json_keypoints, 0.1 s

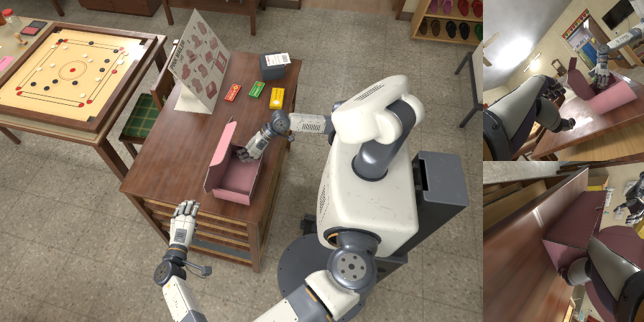R 425 -306 841, 70 -20 -69, 13 98 -15, 4, tips 11 37 123, 19 57 123, 4 57 122, -12 55 120, -27 59 109. L 520 49 972, 4 -74 -67, 2 67 -74, 60, tips 15 -9 124, 21 -84 125, 4 -85 125, -13 -85 121, -27 -87 109. Base. Camera 229 424 1965, 15 -52 -84, -98 -18 -7
{"right": {"points": [340.9, -282.4, 923.9, 423.1, -318.2, 843.3, 426.2, -294.3, 839.6], "thumb": [11.3, 37.3, 122.5], "index": [19.4, 56.6, 123.1], "middle": [3.8, 56.9, 122.1], "ring": [-11.7, 55.3, 120.2], "little": [-27.5, 59.4, 109.2]}, "left": {"points": [515.6, 138.2, 1052.9, 521.2, 76.2, 942.7, 519.5, 22.5, 1001.9], "thumb": [14.5, -9.5, 124.0], "index": [21.2, -84.2, 125.2], "middle": [4.4, -84.6, 125.1], "ring": [-12.9, -85.1, 121.3], "little": [-27.3, -86.7, 109.2]}, "base": [0.0, 0.0, 0.000]}

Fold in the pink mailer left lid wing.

{"right": {"points": [341.4, -283.7, 915.8, 423.3, -316.4, 833.9, 425.7, -296.8, 830.8], "thumb": [18.1, 64.5, 109.9], "index": [19.7, 45.1, 118.6], "middle": [3.9, 55.5, 122.0], "ring": [-11.6, 54.2, 119.8], "little": [-27.1, 58.9, 109.1]}, "left": {"points": [536.1, 139.6, 1047.1, 534.2, 91.9, 930.0, 532.9, 31.3, 982.0], "thumb": [14.6, -9.3, 124.0], "index": [21.3, -84.0, 125.2], "middle": [4.0, -84.4, 125.0], "ring": [-12.9, -85.3, 121.3], "little": [-27.1, -86.1, 109.2]}, "base": [0.0, -0.1, 0.000]}
